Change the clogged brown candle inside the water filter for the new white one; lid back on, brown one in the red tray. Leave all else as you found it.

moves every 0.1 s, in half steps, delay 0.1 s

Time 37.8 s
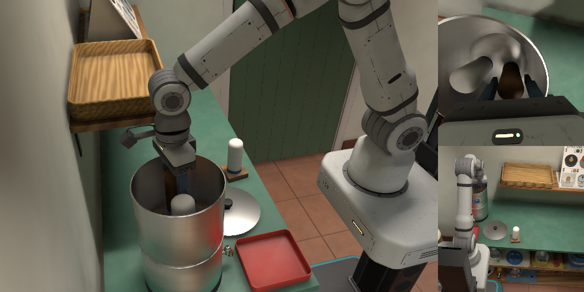C536 R478637396500600500450500586058e555529415

R500498500500490502460
R500498500500480502460
R502500500500458500460
R502500500500438500490
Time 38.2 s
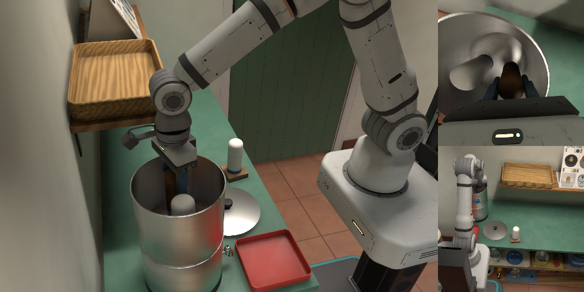C536 R478636396500600500444500583047e556528415

R502500500500414500490
R500500500500396500490
R500500502500388500500
R500500502500386500500
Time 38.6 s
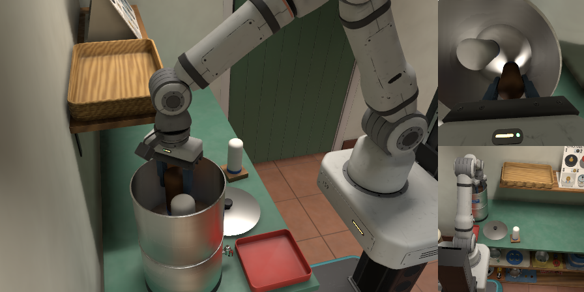C536 R478636396500600500409500540046e556528415

R500500502500386500500
R500500502500386502500
R500500502500386502500
R500500502500386502500
